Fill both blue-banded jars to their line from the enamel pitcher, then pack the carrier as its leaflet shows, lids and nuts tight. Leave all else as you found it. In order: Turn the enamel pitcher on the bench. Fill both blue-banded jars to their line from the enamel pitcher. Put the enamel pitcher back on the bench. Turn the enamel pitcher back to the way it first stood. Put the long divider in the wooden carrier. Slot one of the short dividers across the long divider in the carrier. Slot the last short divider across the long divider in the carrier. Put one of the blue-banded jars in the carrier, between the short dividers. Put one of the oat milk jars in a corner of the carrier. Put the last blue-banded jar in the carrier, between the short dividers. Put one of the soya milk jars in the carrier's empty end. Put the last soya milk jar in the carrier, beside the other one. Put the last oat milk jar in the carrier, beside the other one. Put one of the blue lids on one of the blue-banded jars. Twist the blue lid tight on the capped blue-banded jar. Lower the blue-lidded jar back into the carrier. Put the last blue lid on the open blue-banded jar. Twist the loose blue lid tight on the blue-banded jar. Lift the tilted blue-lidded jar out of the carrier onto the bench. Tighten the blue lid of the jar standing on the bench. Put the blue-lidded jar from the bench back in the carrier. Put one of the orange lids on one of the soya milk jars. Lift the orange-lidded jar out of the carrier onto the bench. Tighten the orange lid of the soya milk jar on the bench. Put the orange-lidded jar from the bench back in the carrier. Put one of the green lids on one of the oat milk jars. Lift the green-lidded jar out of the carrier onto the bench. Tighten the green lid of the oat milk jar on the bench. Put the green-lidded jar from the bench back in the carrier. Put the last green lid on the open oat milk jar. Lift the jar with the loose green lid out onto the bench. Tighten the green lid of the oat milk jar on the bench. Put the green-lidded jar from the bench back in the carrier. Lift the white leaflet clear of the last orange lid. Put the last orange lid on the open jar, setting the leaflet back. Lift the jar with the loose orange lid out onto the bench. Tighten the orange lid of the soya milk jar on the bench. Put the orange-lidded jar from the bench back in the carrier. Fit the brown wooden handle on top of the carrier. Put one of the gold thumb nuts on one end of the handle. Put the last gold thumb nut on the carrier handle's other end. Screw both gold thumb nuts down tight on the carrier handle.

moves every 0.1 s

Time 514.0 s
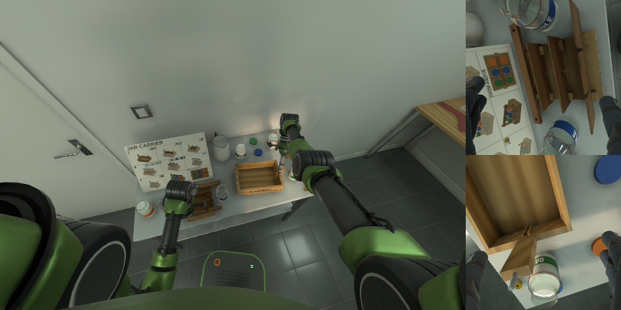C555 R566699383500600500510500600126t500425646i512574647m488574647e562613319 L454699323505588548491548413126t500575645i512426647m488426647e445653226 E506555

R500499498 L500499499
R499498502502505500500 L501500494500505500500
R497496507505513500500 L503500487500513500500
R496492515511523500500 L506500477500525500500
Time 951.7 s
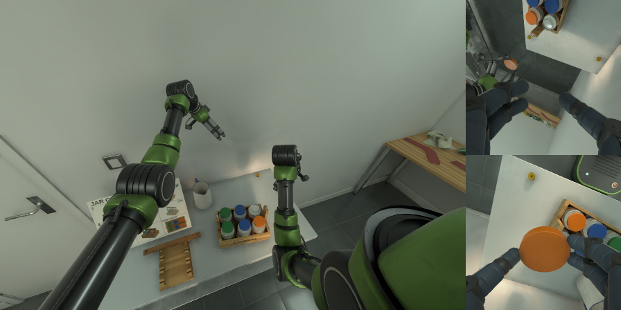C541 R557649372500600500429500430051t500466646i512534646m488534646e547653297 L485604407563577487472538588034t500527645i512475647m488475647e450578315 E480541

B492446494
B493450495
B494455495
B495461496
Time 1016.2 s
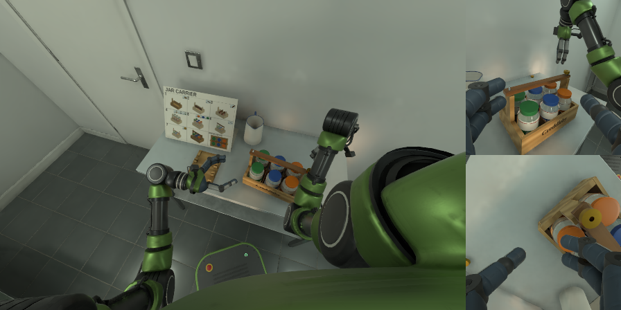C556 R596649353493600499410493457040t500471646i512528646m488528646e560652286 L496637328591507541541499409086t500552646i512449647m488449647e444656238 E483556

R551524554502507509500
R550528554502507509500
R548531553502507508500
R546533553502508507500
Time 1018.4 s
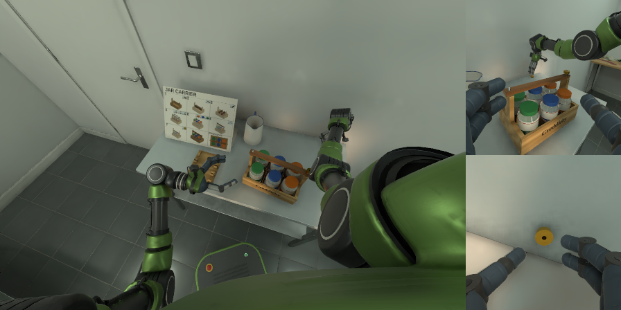C556 R639692409497599515402500479039t500471646i512528646m488528646e582628320 L495637327591507541541499409086t500552646i512449647m488449647e444656237 E483556

R500519499t500503500i500497500m500498500
R499518499t500503500m500499500
R499516498t500506499i500496499m500496499
R499510498t500499500i500500501m500499500
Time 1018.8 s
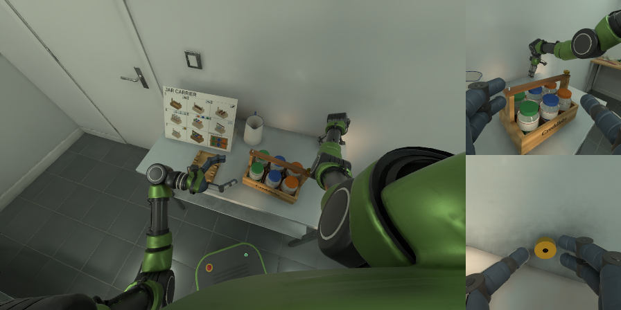C556 R639699409497599515402501479032t500476645i512524646m488525646e583626321 L495637327591507541541499409086t500552646i512449647m488449647e444656237 E483556

Rt500498500i500501500
Rm500501501
Rt500504500i500496500m500497500
Rt500510500i500490500m500489500
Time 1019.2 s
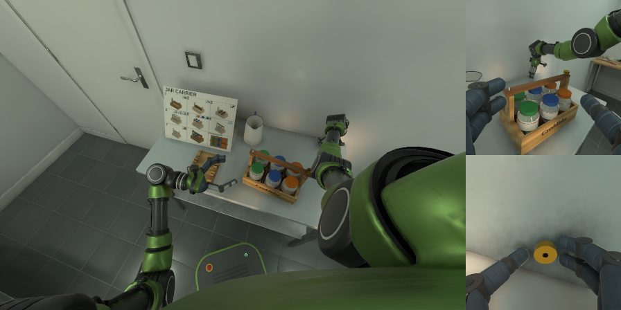C556 R639700409497599515402501479032t500475645i512524646m488524646e583626322 L495637327591507541541499409086t500552646i512449647m488449647e444656237 E483556

Rt500502500i500498500m500498500
Rt500506498i500495499m500495499
Rt500509497i500493498m500493498
hold
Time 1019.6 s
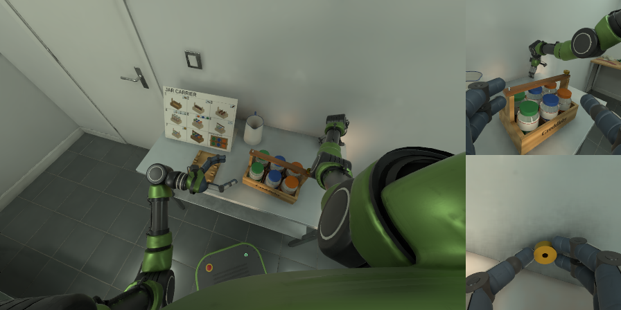C556 R639700409497599515402501479018t500483644i512517645m488518646e583626322 L495637327591507541541499409086t500552646i512449647m488449647e444656237 E483556

Rm500493498
Rt500503500i500498500m500495499
Rt500503499
hold
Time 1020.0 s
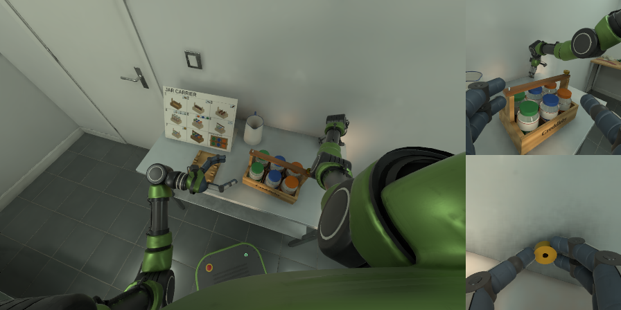C556 R639700409497599515402501479017t500483645i512516646m488518646e583626322 L495637327591507541541499409086t500552646i512449647m488449647e444656237 E483556

Rt500505498i500497499
hold
R499498499
R498489499499500500500
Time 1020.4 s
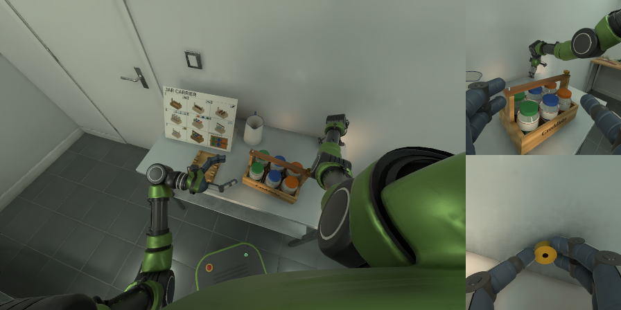C556 R639700409497599515402501479017t500483644i512516646m488518646e583626322 L495637327591507541541499409086t500552646i512449647m488449647e444656237 E483556

R495479498498499500500
R482469497494495500500
R466465494489491500500
R450461492485486500500m500494498
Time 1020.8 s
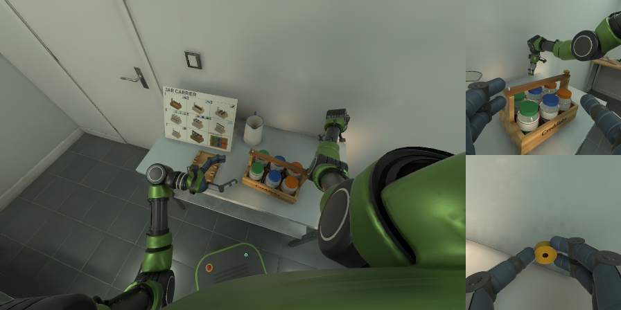C556 R634692408497599509403499474017t500483644i512516646m488518646e580628321 L495637327591507541541499409086t500552646i512449647m488449647e443656237 E483556

R440459489483484501500t500506498i500496499m500493498
R436457486484482501500t500507498i500495499m500492498
R434458484486482502500
R434461481489482503500
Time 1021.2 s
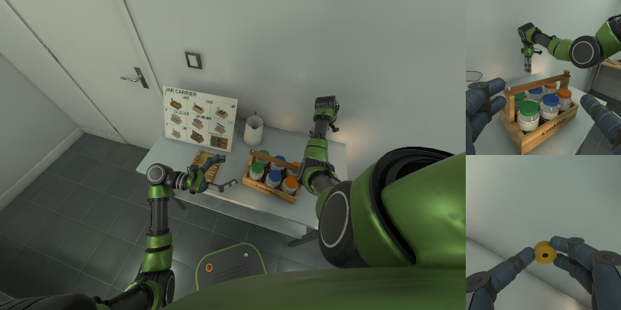C556 R613678403497600491410493457017t500483644i512516646m488518647e571632320 L496637327591507541541499409086t500552646i512449647m488449647e444656237 E483556

R433464478493483504500t500508497i500495498m500492497
R432466474496483504500
R432469472500483504500
R431471470502483504500
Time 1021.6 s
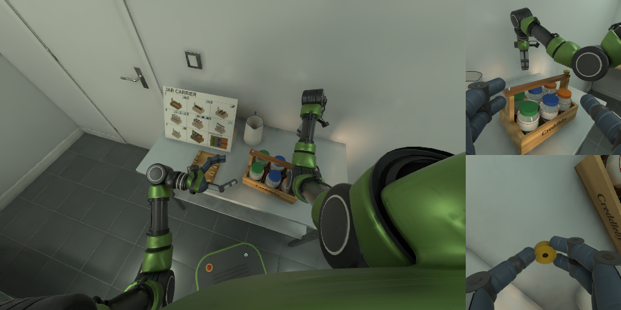C556 R590667396496599485421487440016t500483644i512516646m488518646e562639314 L496637327591507541541499409086t500552646i512449647m488449647e444656237 E483556

R431473469505483504500
R431475468507483505500
R431476467508483505500
R431477467509482505500
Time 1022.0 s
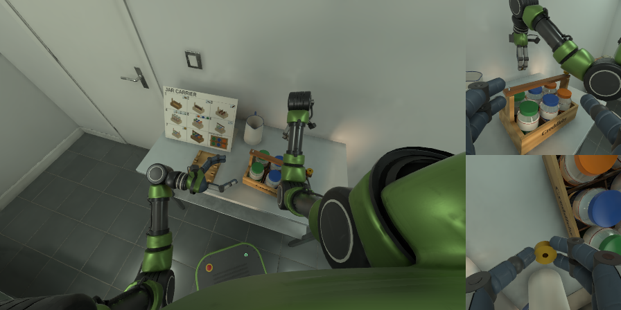C556 R567658386494599491435489425016t500483644i512516646m488518646e554646303 L496637327591507541541499409086t500552646i512449647m488449647e444656237 E483556

R430478466509482504500
R431480466509482504500
R431483465508482504500
R432486465508482504500
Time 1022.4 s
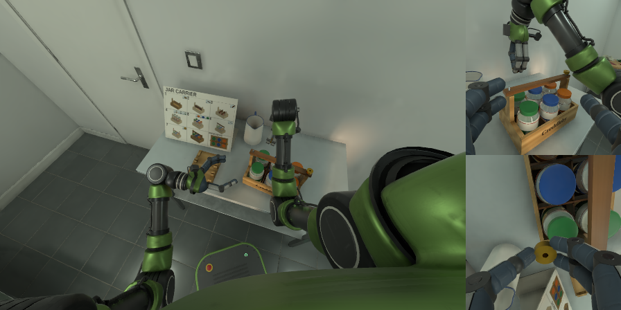C556 R544651375491600501453496412016t500483644i512516646m488518646e547650293 L496637327591507541541499409086t500552646i512449647m488449647e444656237 E483556

R436491467506483504500
R452501475504487503500
R470509484502492503500
R487510493
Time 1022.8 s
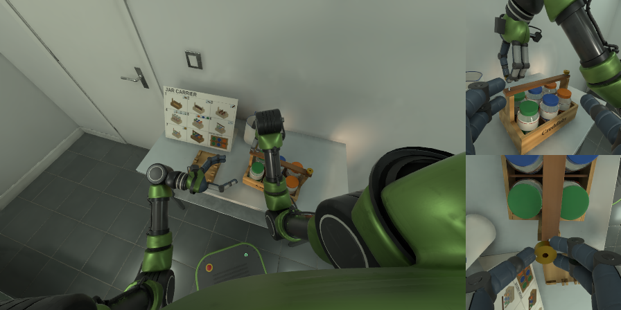C556 R526650366487599505468501405016t500483644i512516646m488518646e544653284 L496637327591507541541499409086t500552646i512449647m488449647e444656238 E483556

R495506497t500504499i500497499m500494498
hold
hold
hold
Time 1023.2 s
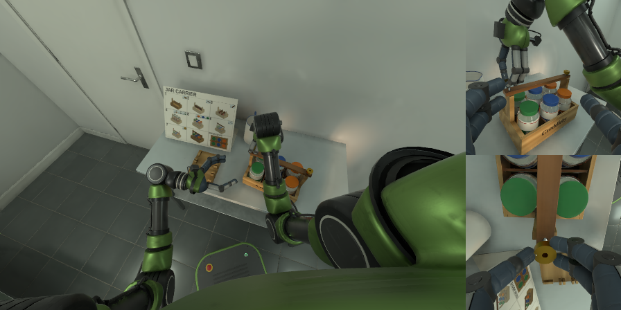C556 R525652365486599505469500405017t500483645i512516646m488518646e544653283 L496637327591507541541499409086t500552646i512449647m488449647e444656237 E483556

R501501498501500499500
R501503498
R501505498
R500505498
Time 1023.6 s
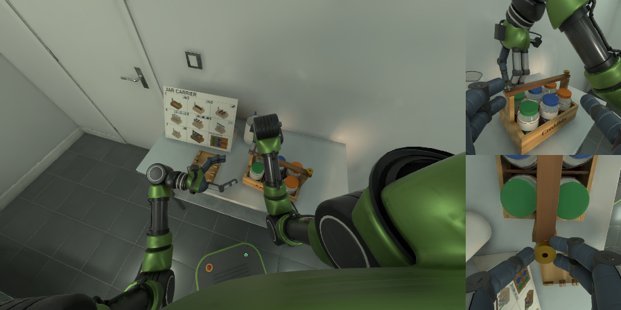C556 R525653365487599505469501405017t500483645i512516646m488518646e545654281 L496637327591507541541499409086t500552646i512449647m488449647e444656237 E483556

R500506499
R500505499
R500504499
hold
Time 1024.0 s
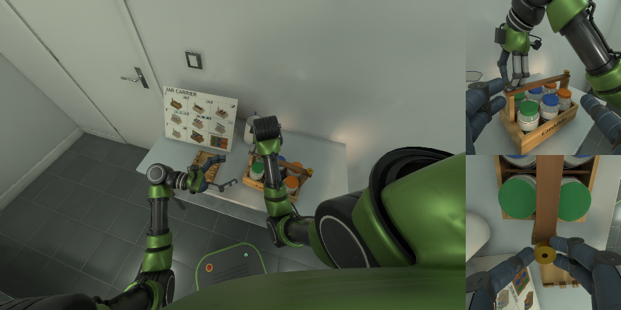C556 R525655365487599506469501405017t500483645i512516646m488517646e545654280 L496637327591507541541499409086t500552646i512449647m488449647e444656238 E483556

hold
R500500499500500499500m500496499
Rt500502500i500499500m500499500
Rt500499500i500501500m500501500
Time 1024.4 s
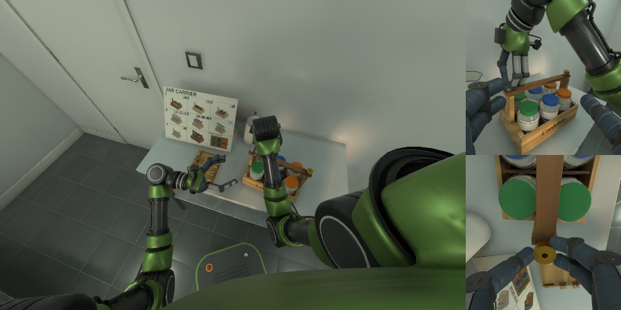C556 R525655365487599506469501405018t500482645i512516646m488518646e545654280 L496637328591507541541499409086t500552646i512449647m488449647e444656238 E483556

Rt500498500i500502500m500502500
Rt500497500i500504500m500503500
Rt500496500i500505500m500504500
Rt500494500i500506500m500505500
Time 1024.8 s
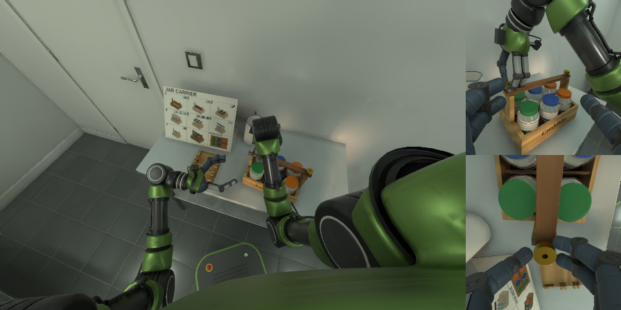C556 R525655365487599505469501405025t500478645i512520646m488521646e545654280 L496637327591507541541499409086t500552646i512449647m488449647e444656237 E483556

hold
Ri500504501
hold
Rm500501500
R500494499
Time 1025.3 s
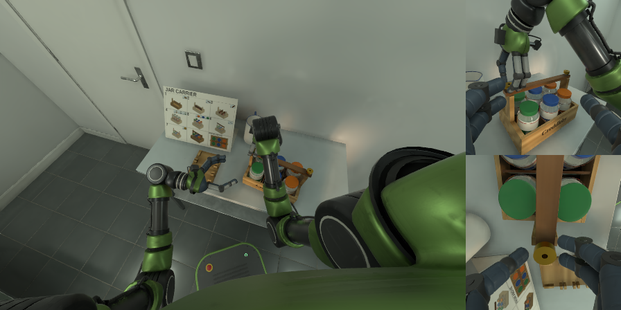C556 R525655365487599505469501405033t500474645i512525647m488525646e545654280 L496637327591507541541499409086t500552646i512449647m488449647e444656238 E483556

R500489499
R500484499
R500485499
R500489499
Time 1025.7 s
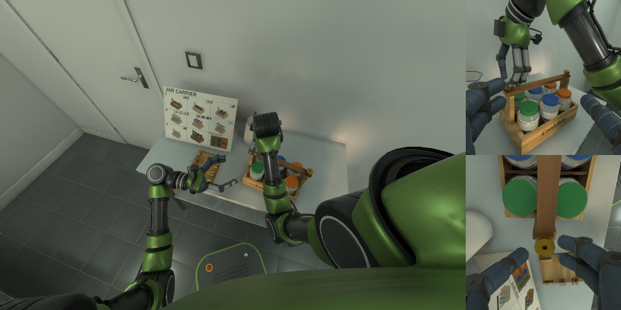C556 R525651365488599506469501405033t500474645i512525647m488525647e544653283 L496637327591507541541499409086t500552646i512449647m488449647e444656237 E483556

hold
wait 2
R501499498
R500495498e500496500 L500495499e500496500
R500488499e500489500 L500488499e500489500
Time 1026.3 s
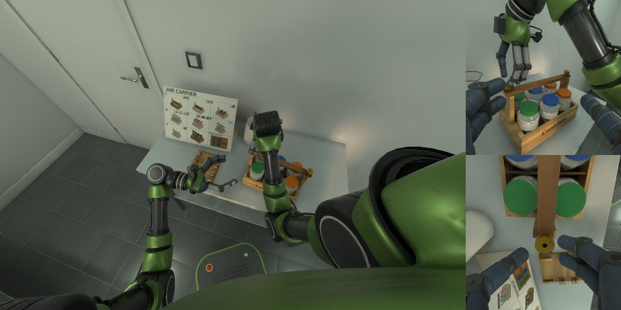C556 R525650365487599506469501405033t500474645i512525647m488525647e544653284 L496637327591507541541499409086t500552646i512449647m488449647e444656237 E483556

R500479499e500480501 L500479499e500480501
R500471499e499474503 L500471498e500475501
R500466498e499472505 L500466498e500473502
R500468499e499472503 L500468499e500473502
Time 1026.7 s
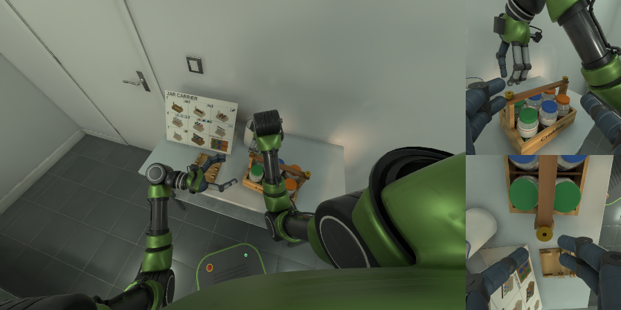C556 R525649365487599506469501405033t500474645i512525647m488525647e544653285 L496636327591507541541499409086t500552646i512449647m488449647e444656238 E483556

R500471499e500473502 L500471499e500473502
R500473499e500473501 L500473499e500473501
R500473499e500474500 L500473499e500474500
R500474499e500474500 L500474499e500474500
